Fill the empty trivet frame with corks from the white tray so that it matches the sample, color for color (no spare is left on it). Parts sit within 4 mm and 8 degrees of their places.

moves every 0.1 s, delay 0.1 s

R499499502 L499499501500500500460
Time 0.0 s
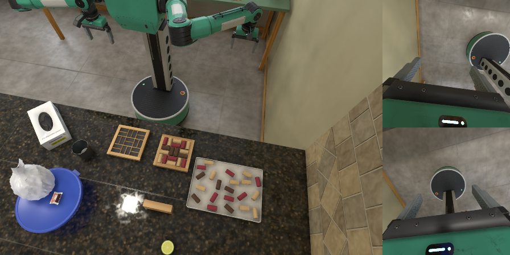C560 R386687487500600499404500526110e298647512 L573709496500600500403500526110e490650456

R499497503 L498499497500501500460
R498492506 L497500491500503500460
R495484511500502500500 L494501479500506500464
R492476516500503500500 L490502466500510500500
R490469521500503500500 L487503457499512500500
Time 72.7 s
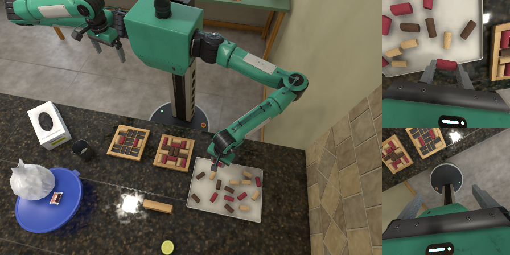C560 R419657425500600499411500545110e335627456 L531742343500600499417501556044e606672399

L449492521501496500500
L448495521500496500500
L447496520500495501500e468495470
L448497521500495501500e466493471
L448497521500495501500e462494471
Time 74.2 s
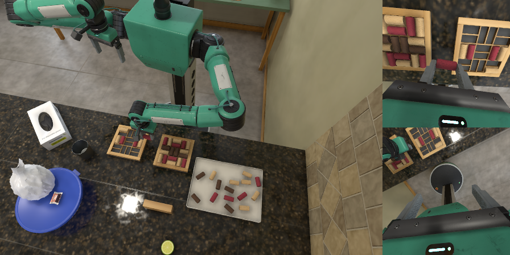C560 R419657425500600499411500545110e336628456 L446739376500600500405500531044e539666361

L449504521500495501500e446505499
L450506520500496500500e444504503
L453508519500496500500e448505506
L457511518500497501500
L467513513
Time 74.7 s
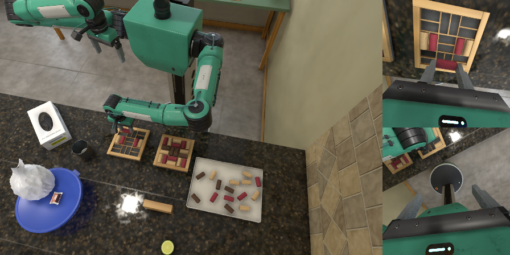C560 R419657425500600499411500545110e336628456 L419743386501600500403501522044e509669362

L479516509
L491514504
L498510501
L501505501
hold
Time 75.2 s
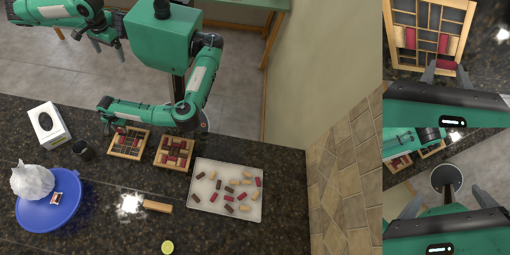C560 R419657425500600499411500545110e336628456 L410750389500600500402500522044e497674364

L502499501500499500500
hold
L501499500
L501500500
L501503501
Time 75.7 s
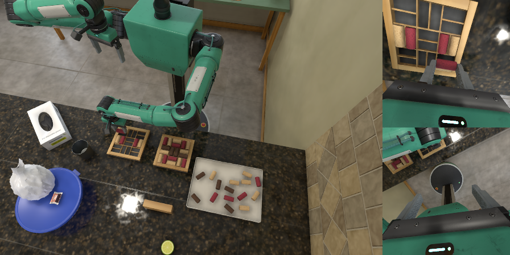C560 R419657425500600499411500545110e336628456 L410751389500600500402500521044e497675364

L502507501
L502509501
L502510500
L501510500
L501508500
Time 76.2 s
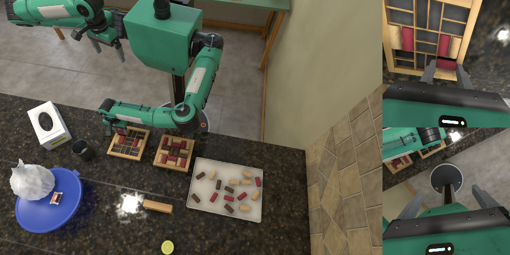C560 R419657425500600499411500545110e336628456 L410755389500600500402500521044e497677364

L501505501
L501502501500500500510
L501500501500500500509
hold
hold
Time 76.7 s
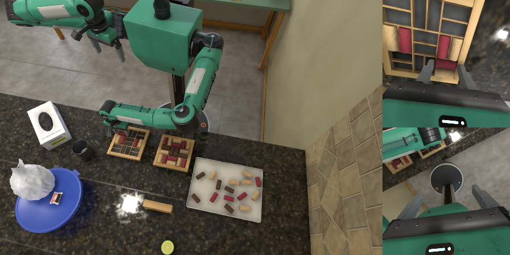C560 R419657425500600499411500545110e336628456 L410758389500600500402500521053e497679364

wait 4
L503500500
hold
hold
hold
L501492501
L503485500e503490499
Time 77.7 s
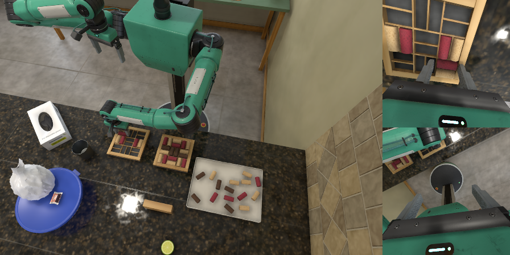C560 R419657425500600499411500545110e336628456 L411758389500600500402500521053e497679364

L512478496500498500500e512484496
L524474491500496500500
L537478484500492500500
L546483479500488500500
L550488477500485500500e553492494
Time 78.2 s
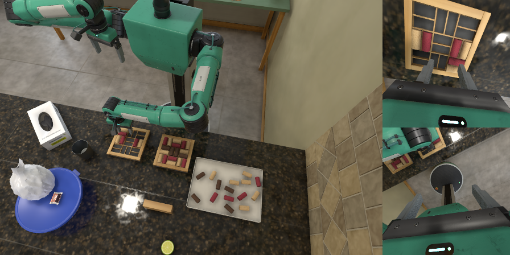C560 R418657425500600499411501545110e336627456 L420747385500600500401500515053e508672362

L551491477500484500500e552491498
L551494478500484500500e552494501
L551496478500484500500e552498504
L550496477500483500500e553499506
L551498478501483500500e551501510
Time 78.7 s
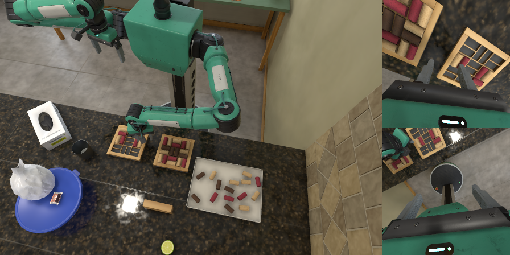C560 R419656425500600499411501545110e336628456 L448743372500600500401499485053e538668361

L551498477500484500500e550499513
L550499477500484500500e548501515
L550498477500484500500
L551501478500484499500
L550501478500484499500
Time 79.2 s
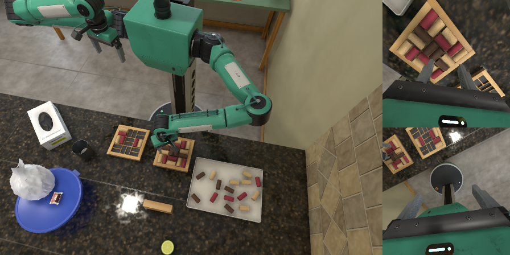C560 R419656425500600499411500545110e336627456 L475742359499600500411499455053e566668369

L550500477500484500500e536503521
L550501478500484500500e534501522
L550502478500483500500e531502522
L550504478500483499500e526504520
L549505478500484499500e523505519
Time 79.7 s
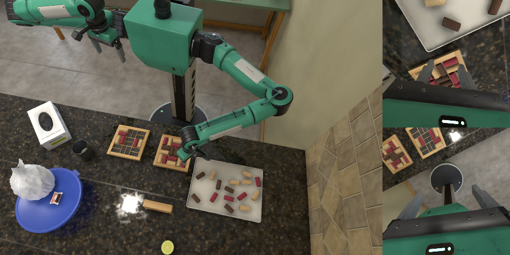C560 R419657425500600499411500545110e336627456 L500743347499600500427500432053e588670381

L547508479500486500500e520505518
L543511481499489500500e517505516
L533514485499493500500
L522516491500497499500
L511514496500499499500
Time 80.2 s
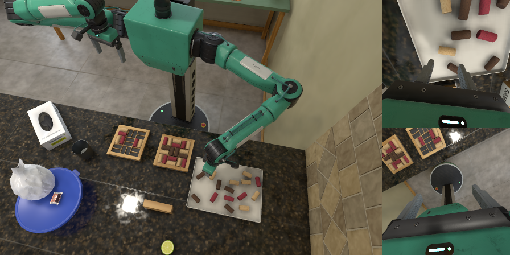C560 R419657425500600499411500545110e336627456 L527750335499600500448500415053e598672391

L502510499
L499505501
hold
hold
hold
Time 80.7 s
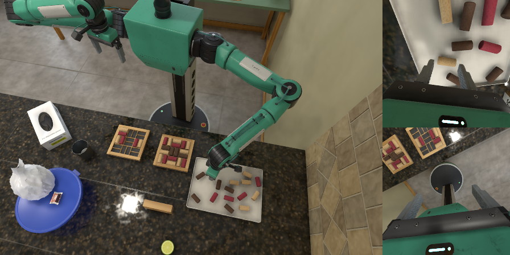C560 R419657425500600499411500545110e336627456 L530755333500600500448500414053e599674391

hold
L498498501
hold
L498498502
hold
hold
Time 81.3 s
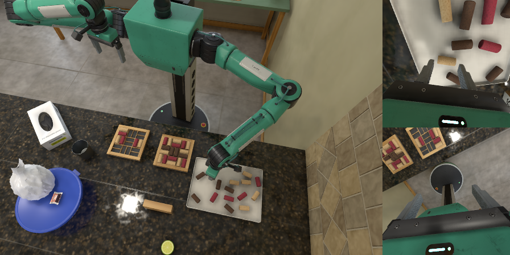C560 R419657425500600499411500545110e336627456 L529754334500600500449500414053e598674391

hold
L500503500
L500507499
L499510500
L499510501
L500506502
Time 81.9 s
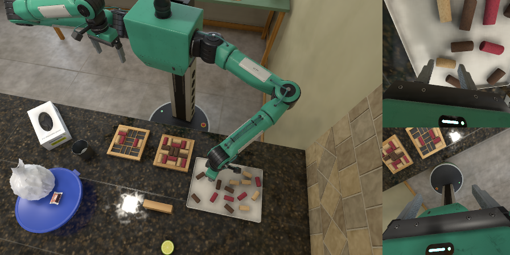C560 R419657425500600499411500545110e336627456 L529758333500600500449500414053e598675390

L500503501
hold
hold
L499499502500500500486
hold
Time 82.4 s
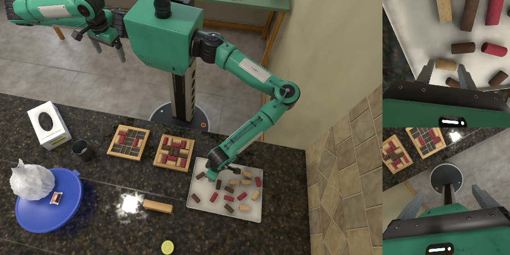C560 R419657425500600499411500545110e336627456 L529760333500600500449500414053e597675390

hold
hold
hold
L500498501499500500494
hold
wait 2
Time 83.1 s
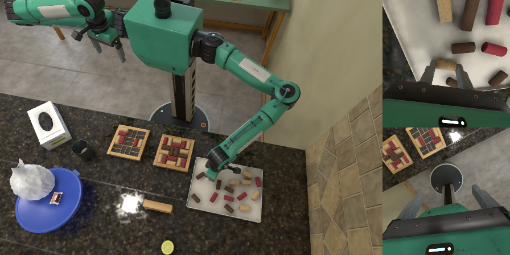C560 R419657425500600499411500545110e336627456 L529760333500600500449500414044e598675390

L499493501500500500506
L499486502
L496476503500501500500
L490468504500502500500e497490498
L476468508500505500500e492489492
L462473513500509499500e482491483
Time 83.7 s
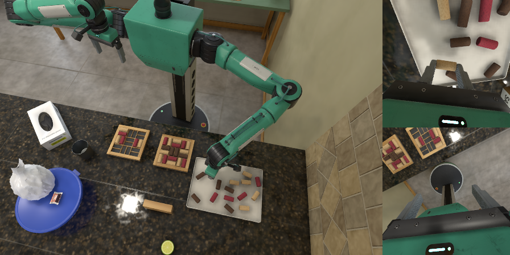C560 R419657425500600499411500545110e336627456 L528752333499600500448499415044e598673391

L454480515500512499500e477493479
L451485516500514500500e473493477
L451490517501515500500e470495476
L451492517500516500500e467495476
L450495517500516500500e464497476
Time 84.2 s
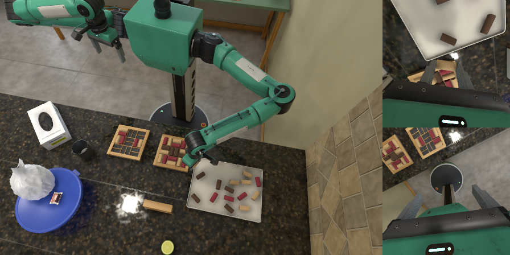C560 R419657425500600499411500545110e336627456 L504741341500600500429500429044e586669380

L449495517500515500500e462496477
L449496517500515501500e459498478
L449497517500516501500e458498480
L450498517500516500500
L450499516499515500500
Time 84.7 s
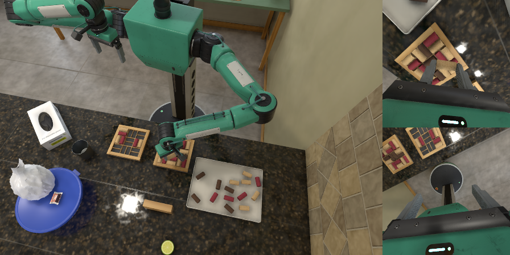C560 R419657425500600499411500545110e336627456 L476739350500600500411500454044e566666368

L450500516500515500500
L450500517500516500500e452500488
L450500517500516500500e452498491
L450500517499515501500
L451502517499515501500
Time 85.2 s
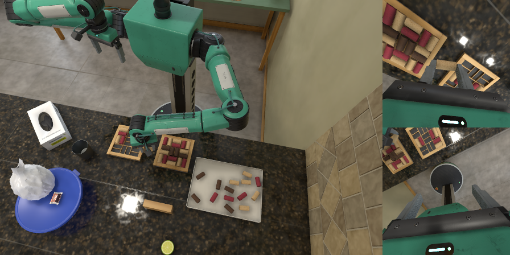C560 R419657425500600499411500545110e336627456 L448739358501600500402501482044e539666361

L451502516500515500500
L451504516500515500500e449506501
L452506516499515500500e451505504
L455509515499513501500e454509506
L460511514500510501500e457510508
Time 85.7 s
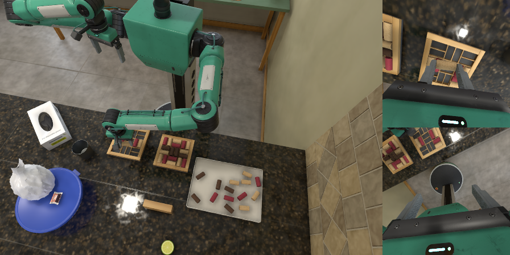C560 R419657425500600499411500545110e336627456 L421741366501600500401501511044e512669361

L470514510500506501500
L482516506
L492513503
L499509502500500500500
L501504501
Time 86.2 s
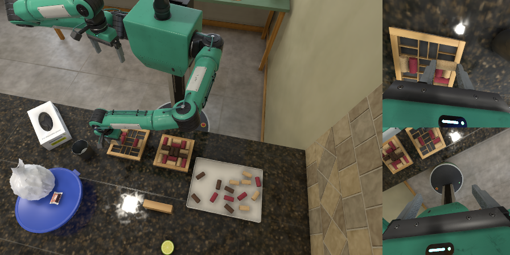C560 R419657425500600499411500545110e336628456 L406749371500600500402500521044e497674364

hold
hold
hold
hold
L502499500
L503499500
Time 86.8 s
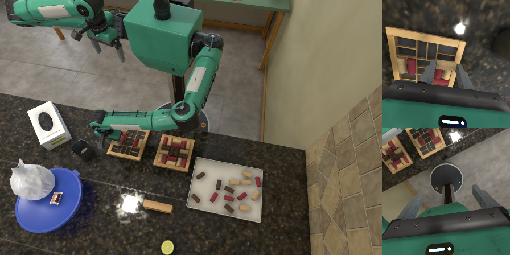C560 R419657425500600499411500545110e336628456 L406751371500600500402500521044e497675364

L503499500
hold
hold
L501503501
L501508501500501500500
L501510501
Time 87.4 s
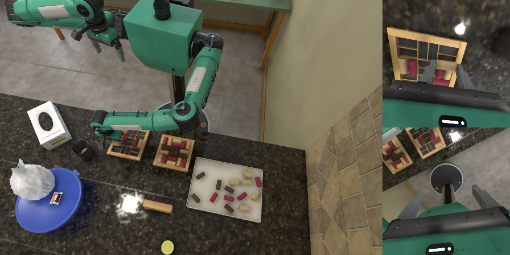C560 R419657425500600499411500545110e336628456 L407751371500600500402500521044e497675364

L501510501
L502509501e497502501
L502508501e497501501
L501505501e498504501
L501505501500500501510
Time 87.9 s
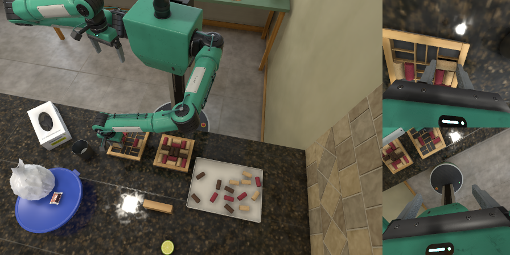C560 R419656425500600499411500545110e336627456 L407756371500600500402500522044e497677364

L501505501500500501509
hold
hold
hold
hold
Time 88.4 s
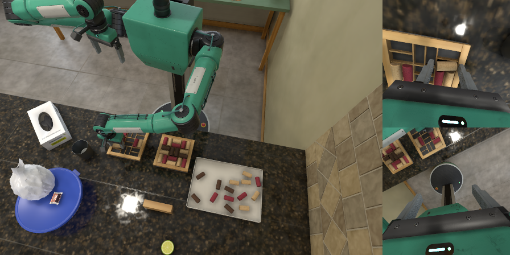C560 R419657425500600499411500545110e335626456 L407758371500600500402500522054e497678364

hold
hold
L501499500500500500509
hold
hold
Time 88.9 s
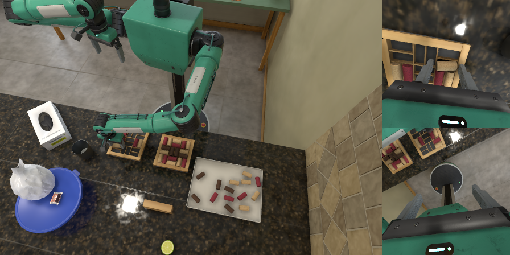C560 R419657425500600499411500545110e335626456 L407758371500600500402500522063e497678364

hold
L501498501
L501496501
L501495501
L501494501
L500495501
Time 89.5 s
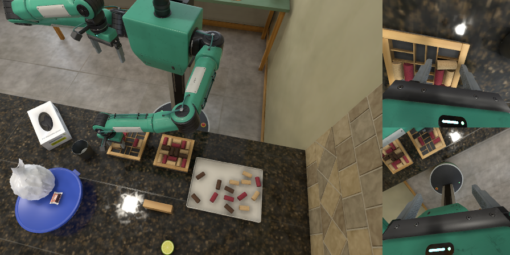C560 R419657425500600499411500545110e335626456 L407757371500600500402500522063e497678364

L497498502
L496499502
L496499502
L497499501
L498500501
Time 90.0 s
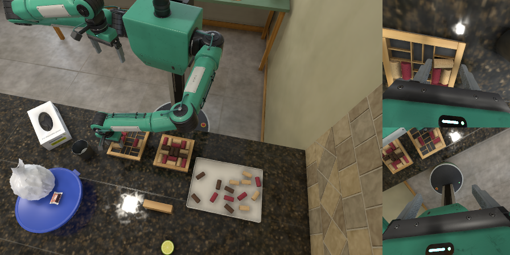C560 R419657425500600499411500545110e335626456 L405756372500600500402500522063e495677365

L499499501
hold
L502499501
L505499500
L507499499
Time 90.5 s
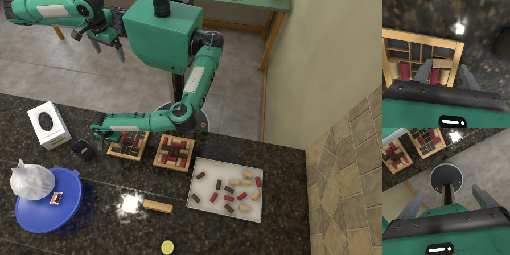C560 R419657425500600499411500545110e335626456 L404756372500600500402500522063e494678365

L508499499
L506499500
hold
hold
hold
hold
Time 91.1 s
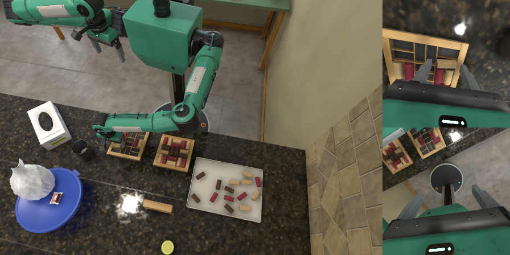C560 R419657425500600499411500545110e335626456 L407756371500600500402500522063e497677364

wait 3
L499499501
L497499502
L496499502
L496499502
L497499501
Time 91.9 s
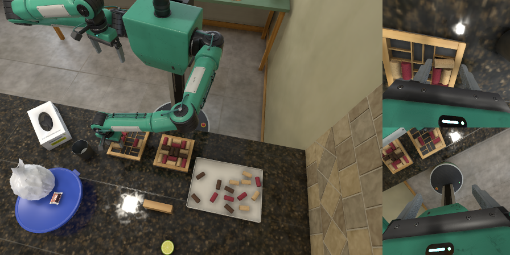C560 R419657425500600499411500545110e335626456 L405756371500600500402500522063e495678365

L499499501
L500499501
L501499501
L504499500
L507499500
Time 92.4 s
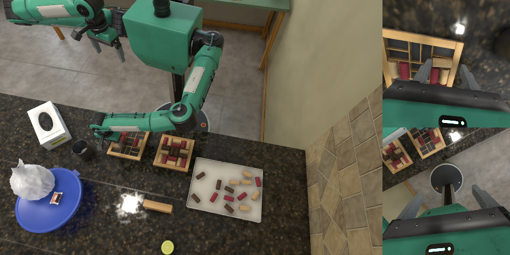C560 R419657425500600499411500545110e335626456 L404756372500600500402500522063e494678365

L508499499
L507499499
hold
hold
L501499501
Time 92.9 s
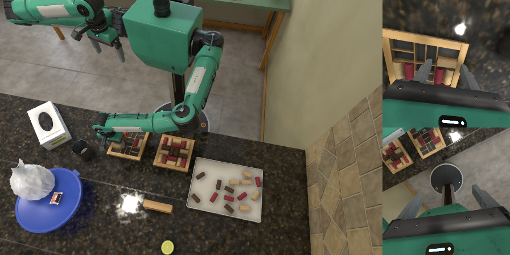C560 R419657425500600499411500545110e335626456 L407756371500600500402500522063e497678364

hold
L502498501
L502492501
L503486500
L511481495500499500500
L522479490500497500496
L534481484500493500500
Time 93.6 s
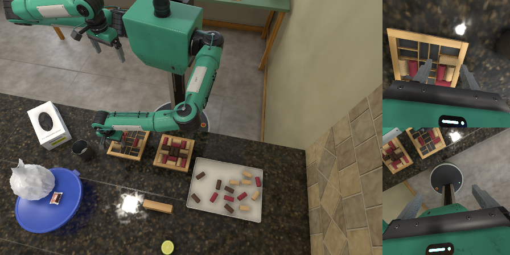C560 R418657425500600499411500545110e335626456 L409751370500600500402500521063e499675363

L544486478500490500496
L548490476500488500500
L548493476501487500500e545495497
L548495476501486500500e544494499
L548495476500486500500
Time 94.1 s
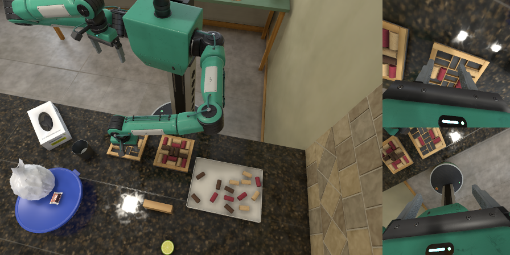C560 R419657425500600499411500545110e336627456 L431744358500600500400500502055e522671360

L548495476500486500500
L549498477500486500500
L548498476500486500500e540498507
L548499476500486500500e536499508
L548499476500486499500e534500509
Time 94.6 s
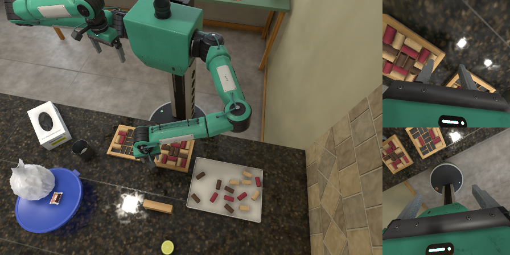C560 R419657425500600499411500545110e336627456 L457743345499600500403499475055e547670362

L548499476500486499500e532501510
L548499476500486500500e533501512
L548500477500486500500e530503512
L547500476500486500500e527503512
L547501476500486500500e524501512
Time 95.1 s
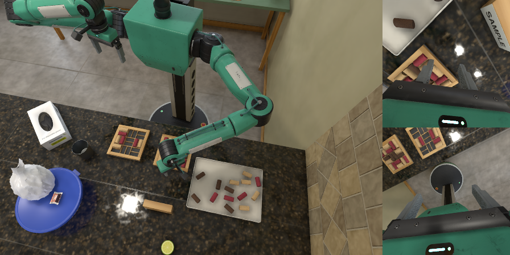C560 R419657425500600499411500545110e336627456 L484743331500600500413500450055e567670369

L548503477500486500500
L547502477500486500500
L547503477500486500500
L546505477499486500500e514501509
L544508478499488499500
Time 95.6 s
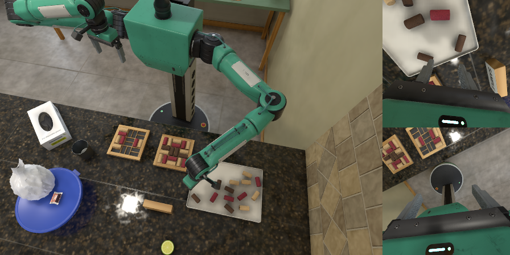C560 R419657425500600499411500545110e336628456 L510745317499600501430500429055e580672376

L540510480500491499500
L530514486500495500500
L520516490499498500500
L509514496
L502509500
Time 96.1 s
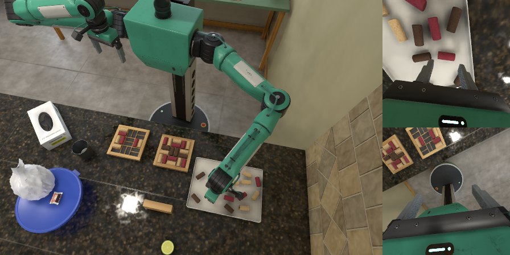C560 R419657425500600499411500545110e336627456 L529752307499600500441500419055e585675379

hold
L499500502
hold
hold
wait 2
L497498502
